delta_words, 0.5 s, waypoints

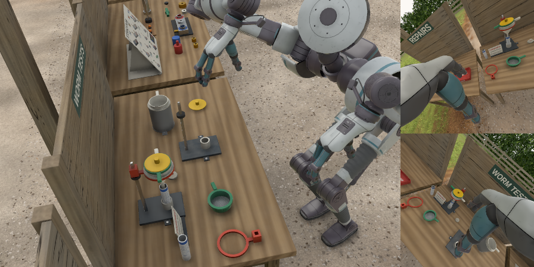R -5 767 1172, 0 100 0, -88 0 -48, 119, tips 21 -14 152, 33 129 154, 9 130 155. L 291 852 789, 0 100 0, 88 0 48, 119, tips 21 14 152, 30 -130 154, 6 -130 154. Base. Camera 1219, -7 66 75, 99 10 0

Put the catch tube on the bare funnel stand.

R left 17 up 5 near 42 ccw 3 close 20t500513502i501483501m500486500 B500500500
